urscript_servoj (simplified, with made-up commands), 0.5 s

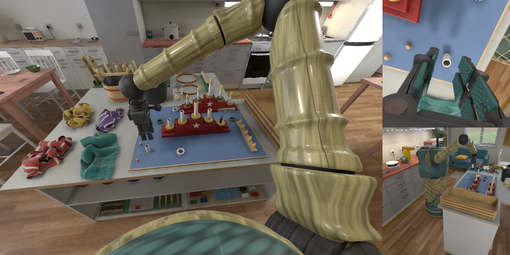R joints 130 22 53 115 -60 -61 -4, 619 9 138, 0 -1 -100, -97 23 0, 35. Torso joints 558. Base. Head -20 43. Camera 128 -28 592, 69 -25 -68, -34 -94 0
servoj([2.2730, 0.3820, 0.9326, 2.0037, -1.0544, -1.0673, -0.0667])
rq_move(174)
set_torso([0.558])
set_base([0.000, 0.000, 0.0000])
set_head([-0.3508, 0.7504])

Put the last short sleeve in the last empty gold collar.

servoj([2.2123, 0.3253, 0.9045, 2.0029, -1.1169, -0.9868, -0.0056])
set_base([0.000, 0.000, -0.0002])
